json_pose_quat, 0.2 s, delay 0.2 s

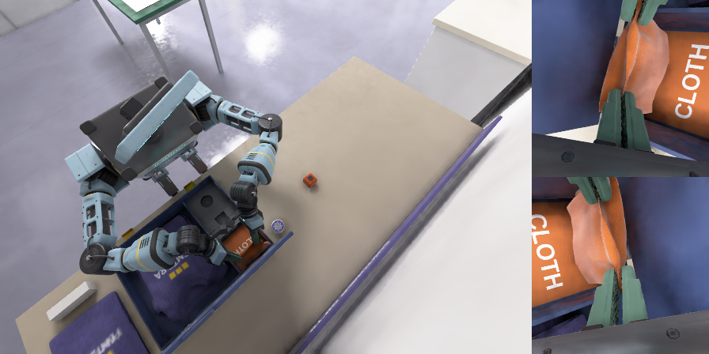R 664 -46 935, 52 35 -77, 83 0 56, 6. L 661 45 934, 53 -31 -79, -83 0 -56, 2. Base. Camera 871 -13 1850, -37 25 -89, 66 75 -6
{"right": {"position": [0.664, -0.046, 0.935], "rotation": [0.083, 0.626, 0.704, 0.326], "gripper": 0.006}, "left": {"position": [0.661, 0.045, 0.934], "rotation": [0.098, -0.636, 0.700, -0.310], "gripper": 0.002}, "base": [0.000, 0.000, 0.000]}

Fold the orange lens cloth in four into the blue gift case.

{"right": {"position": [0.650, -0.046, 0.913], "rotation": [0.057, 0.638, 0.705, 0.303], "gripper": 0.005}, "left": {"position": [0.647, 0.045, 0.913], "rotation": [0.077, -0.646, 0.704, -0.286], "gripper": 0.000}}
